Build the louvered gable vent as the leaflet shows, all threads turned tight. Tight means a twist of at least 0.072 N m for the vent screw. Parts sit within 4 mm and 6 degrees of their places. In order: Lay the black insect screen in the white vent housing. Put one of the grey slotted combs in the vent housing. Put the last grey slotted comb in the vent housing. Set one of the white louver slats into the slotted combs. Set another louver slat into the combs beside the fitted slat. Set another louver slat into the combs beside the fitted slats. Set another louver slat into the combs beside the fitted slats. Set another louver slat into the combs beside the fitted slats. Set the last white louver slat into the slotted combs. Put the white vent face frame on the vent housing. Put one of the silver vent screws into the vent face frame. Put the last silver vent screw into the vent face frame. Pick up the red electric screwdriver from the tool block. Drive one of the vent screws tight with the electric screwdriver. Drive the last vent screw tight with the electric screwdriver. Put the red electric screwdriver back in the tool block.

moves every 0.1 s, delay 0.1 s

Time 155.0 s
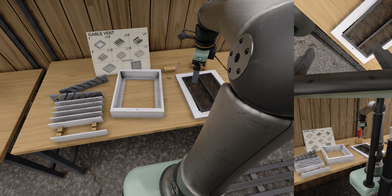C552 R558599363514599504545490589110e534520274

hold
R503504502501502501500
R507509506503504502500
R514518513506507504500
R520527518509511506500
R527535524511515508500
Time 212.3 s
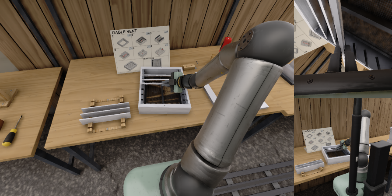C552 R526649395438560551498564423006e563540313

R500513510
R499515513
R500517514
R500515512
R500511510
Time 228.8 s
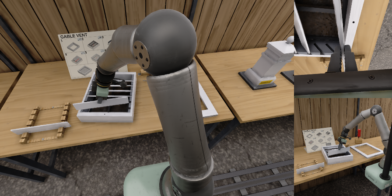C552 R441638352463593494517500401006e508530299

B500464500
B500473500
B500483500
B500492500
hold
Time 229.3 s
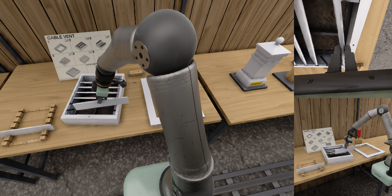C552 R441638352463593494517500401006e508530299

hold
hold
hold
R496497499503501501500
R490493498508502501500
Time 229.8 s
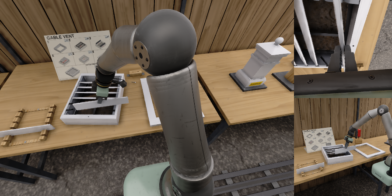C552 R441638353463593494516500401006e508530298

R484489497514503502500
R480489498517504503500
R482494498517505503500
R485500498516504502500
R487502499515504502500
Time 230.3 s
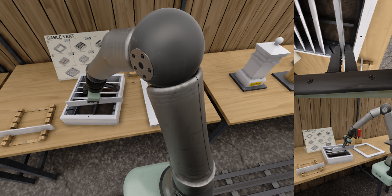C552 R432634351460589522509527404006e506526288

R487502499515504502500
R487506498514504501500
R487510498513503501500
R488513499513503501500
R490514499512503501500
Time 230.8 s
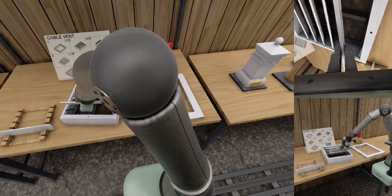C552 R425637351460580544503550413006e496528278

R490515502511502501500
R493518507509502500500
R497517509
R499512508
R500506505
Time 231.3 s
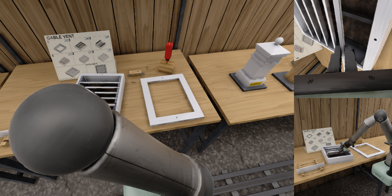C552 R421645353461571559499564423006e478537268

hold
R500500500501500500500
hold
hold
hold
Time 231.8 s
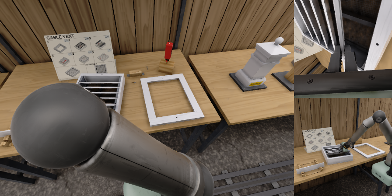C552 R421647354461570559499564423006e476538269

hold
hold
R499499500
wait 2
R500501500
R500503501
R500505503500500501500
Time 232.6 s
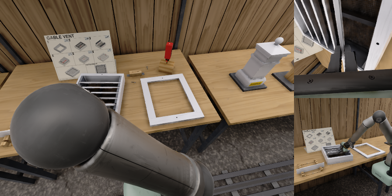C552 R421647354461570559499564423006e476538269

R501504504
R502503503499500500500
R501503503499501499500
R499506505500501499500
R499509507500501499500
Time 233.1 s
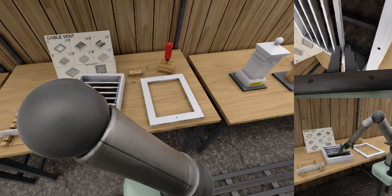C552 R421649356462571559499564423006e474540271

R500512510
R500515513
R499518514e488513514
R499516513500500500500e489512511
R499511509e493509509
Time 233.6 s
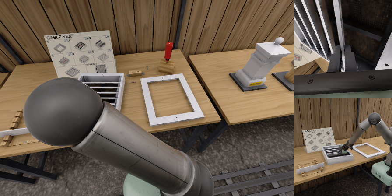C552 R421656362463571559499564423006e470544277

R501506505e497504506
Re499501502
hold
hold
R500500500500501500510
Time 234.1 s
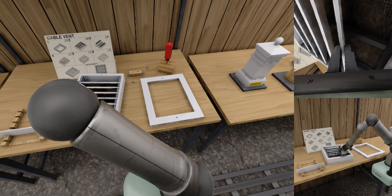C552 R421659365463571560499564423006e468547280

R500500500500501500509
R499500500500500500500
R500500500
hold
hold
hold
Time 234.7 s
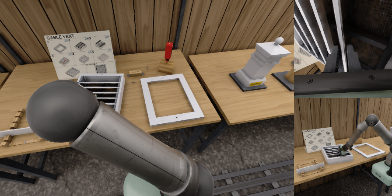C552 R421659365463571560498564423015e468547279

R500493494
R497485487
R485479481496499500500
R470477477492497501500
R456478477489496502500
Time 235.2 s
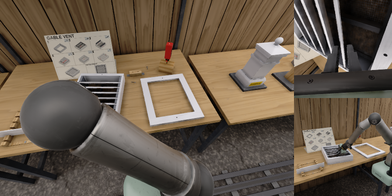C552 R416653358462573556499561420015e471543275

R447482476487496502500
R442487477486496502500
R441490476486495502500
R441493476486495502500
R441496476485495502500
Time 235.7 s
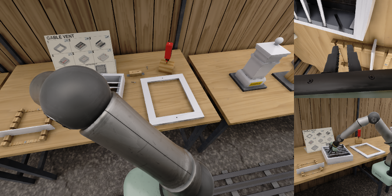C552 R386645345456583534504539408015e474543283

R440499476485495502500
R440502476485495502507
R441506476485495501500
R443510477486495501500
R450515480487496502500
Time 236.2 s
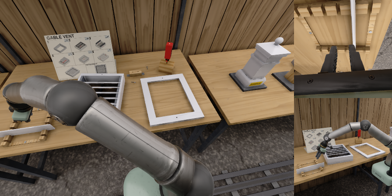C552 R350646331452588503513510401022e457566295

R460518483490497502500
R475518490494498501500
R488516495497499500500
R496509499
R499504500
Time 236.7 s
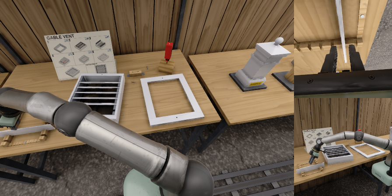C552 R338653326451587492516499401022e450585297

hold
hold
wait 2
R500509500
R500518500500499501500
R500520500
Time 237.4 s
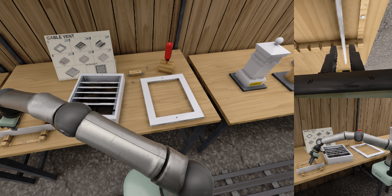C552 R338656326451587492516500401022e449587298

R500516500
R500509499
hold
hold
R499500500500500500478
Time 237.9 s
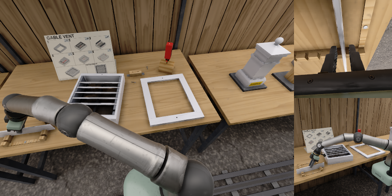C552 R338662326450586491517500401022e449589298

hold
hold
hold
hold
hold
R500491500
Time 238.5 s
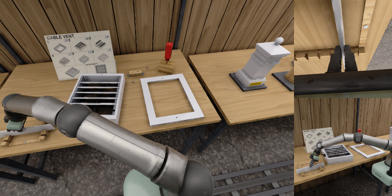C552 R338662326450586491517500401006e449589298

R501480500
R501464500
R504457500501500500500
R516467503504501500500
R530482505507502501500
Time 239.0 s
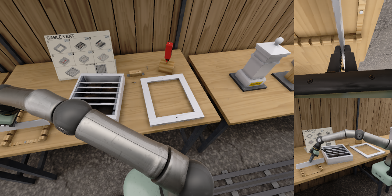C552 R341645326450586494517503401006e453577296

R540489507509503501500
R549494508512503501500
R557499509514503501500
R561501510515503501500
R562501510514504500500
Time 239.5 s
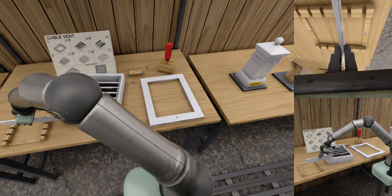C552 R365642330447584514511523403006e466552290

R562502510514504500500
R562502510515504501500
R562501510515504501500
R560501510514504501500
R555501509513503501500e512489472
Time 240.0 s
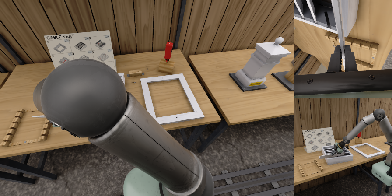C552 R399642336447575540504549413006e482535277

R548501509512503500500e507494476
R536505509509503500500e502498487
R525509512506502500500e496502498
R514511512504501500500e492505505
R506511510
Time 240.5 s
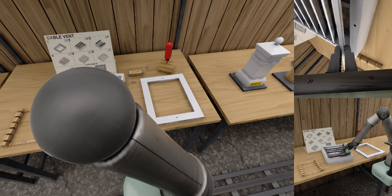C552 R420644341448566554499563423006e485532268

R502508506
hold
hold
R499500501
R499501502
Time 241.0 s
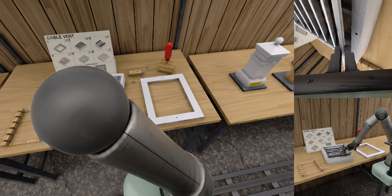C552 R421647343448565555499564423006e483534271

R500503503
R500504503501500501500
R501503503
R502503502500501499500
R501504503
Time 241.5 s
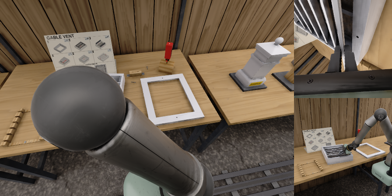C552 R421649345448565556499564424006e481535272

R499506505500501499500
R499509508
R500512510
R500515513
R500517514500501499500
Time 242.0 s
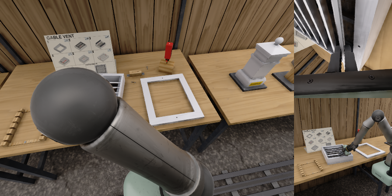C552 R421653349450566556499565424006e478538275

R499515513
R500512510
hold
R500501501
hold
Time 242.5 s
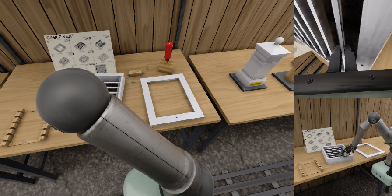C552 R421659354451566557499564424006e473543281

hold
R500500501500500500510
R500499501500500500507
hold
hold
hold
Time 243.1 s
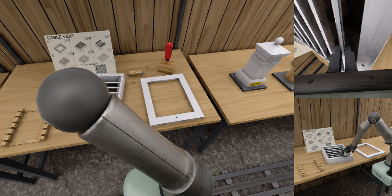C552 R421659354451566556499564423007e473542281

hold
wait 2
R500493495
R502486490499501500500e509489486
R512479492495505500500e520482487
R524476498490511500500
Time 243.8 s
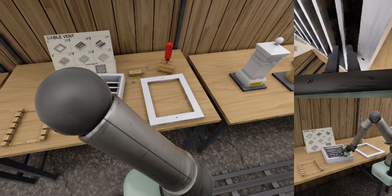C552 R421655351451567556498563423013e478538277

R537475508485516500500
R546477516482520500500
R552482522482524501500
R554486522484526503500
R555492523487527506500
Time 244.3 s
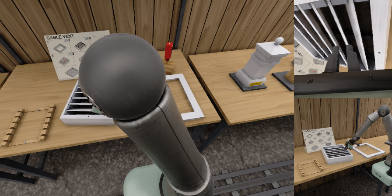C552 R445643358469582549466538414013e499527280

R557498525490528508500
R557503526494528509500
R554507525496527509540
R547510522499524509540
R539513519502520509540
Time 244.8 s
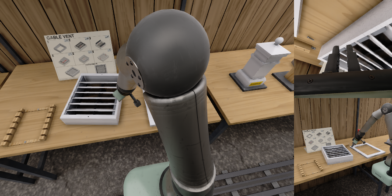C552 R472643370480585549426519436013e508525286

R535514517504517508524
R535515517505516508500
R533517517506516509500
R531519516506515509500
R528522514506513508500
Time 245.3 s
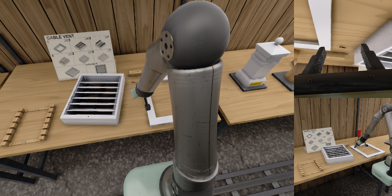C552 R492651380484578561406508466066e520528301

R523523511506511507500e520517535
R515520507504507504500e520516530
R507514503502503502500e514512520
R501507501e506506510
R500502500e501502503
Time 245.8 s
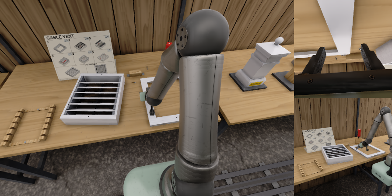C552 R502662385488571569402500483066e529536317

hold
hold
R501510500e504507510
R501519500499500499500e509515520
R500520501e512517522
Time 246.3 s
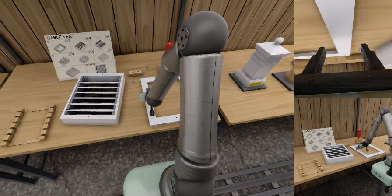C552 R503664385487571570402500483066e531538319

R500516500e512516518
R500510500e508510511
hold
hold
R500500500500500500460
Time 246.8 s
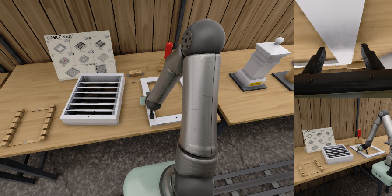C552 R503671385488571569401500483066e535544327

R500500500500500500460
R500499500500500500460
R500499500500500500490
R500500500500500500490
R500500500500500500490
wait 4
R500490500e506494493
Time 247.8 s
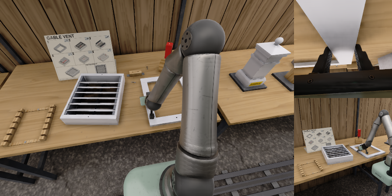C552 R503671385488571569401500483042e535544327

R499480500e508487484
R492468500501501499500e496479473
R479462500e480475467
R462465500501501498500
R450473501501501498500
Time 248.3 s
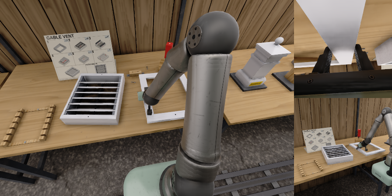C552 R498659385488572569401499485042e534536316

R442479500501501498500
R441482500501502498500
R441485500
R441488501501501498500
R441489500502501498500
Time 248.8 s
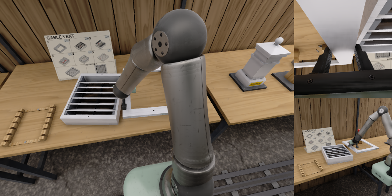C552 R465647385493572569401500490042e511535310

R440491500501501498500
R440491500501501499500
R440493501501502499500
R439495500501502499500
R439497500500501499500
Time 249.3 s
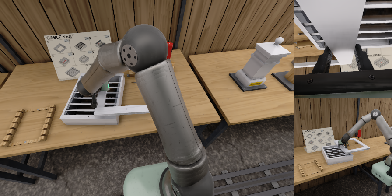C552 R435643386497571570400502494042e498542314

R440498501501501499500
R440501501501502499500
R443503500501502499500
R450504500501501499500
R462507501501501499500
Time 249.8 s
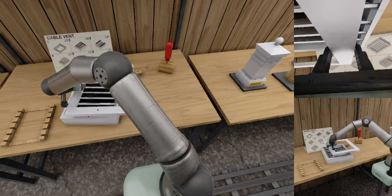C552 R402644386501571570400502500042e477561318

R474511501
R486513501
R494512501
R498507500
hold
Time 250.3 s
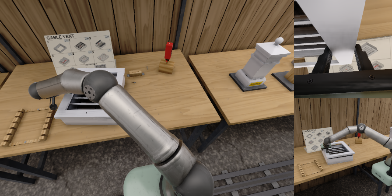C552 R388650386501571571400502500042e467574318

R502499500500501497500
hold
hold
hold
hold
